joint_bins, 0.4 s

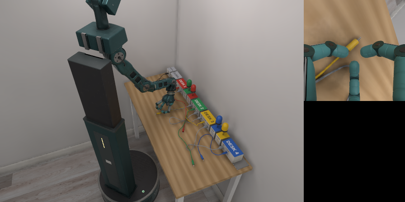R joints 26 23 54 -28 -100 -112, 330 -149 33, -42 43 -80, 32 90 31, 24, tips 0 -20 137, 18 10 137, -17 10 137. Torso joints 759. Base. Camera -813 -741 1287, 64 37 -67, 47 -88 -4

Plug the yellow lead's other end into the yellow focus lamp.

128 133 101 128 146 137 41 128 128 128 128 128 128 128 128 128 128 128 128 128
